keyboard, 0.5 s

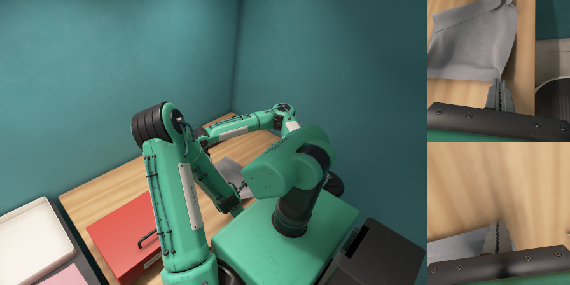R -36 813 819, -1 100 0, -62 -1 78, 2. L 106 803 652, 19 79 58, 59 38 -71, 2. Base. Camera 841, 2 61 79, 100 -3 0

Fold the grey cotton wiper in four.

R> d11 r88 w17 i1 e8 j2 L> a14 r80 w18 i5 e19 j12
